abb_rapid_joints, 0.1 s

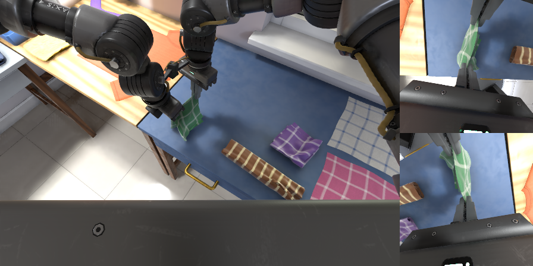R joints 99 -4 -117 77 -62 19 35, 533 12 897, -6 6 -100, 67 75 1, 3. L joints 97 18 -112 122 -61 -19 148, 457 80 897, 22 -19 -96, -67 -74 -1, 2. Torso joints 733. Base. Head 0 62. Camera 115 0 1409, 47 0 -88, 0 -100 0
T_ROB_R: MoveAbsJ [99.5,-4.4,-116.8,77.2,-61.9,18.7,35.3], vmax, fine, tool0;
T_ROB_R: g_MoveTo 2.8;
T_ROB_L: MoveAbsJ [97.5,17.9,-111.5,121.8,-61.3,-18.8,148.2], vmax, fine, tool0;
T_ROB_L: g_MoveTo 2.4;
Set_torso [732.8];
Set_base [0.0,0.0,0.0];
Set_head [-0.1,61.9];

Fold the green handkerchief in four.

T_ROB_R: MoveAbsJ [99.3,-3.3,-115.3,76.4,-62.9,17.7,40.7], vmax, fine, tool0;
T_ROB_R: g_MoveTo 0.0;
T_ROB_L: MoveAbsJ [98.1,20.1,-111.0,118.4,-59.3,-15.2,135.7], vmax, fine, tool0;
T_ROB_L: g_MoveTo 0.0;
Set_head [-0.2,62.0];
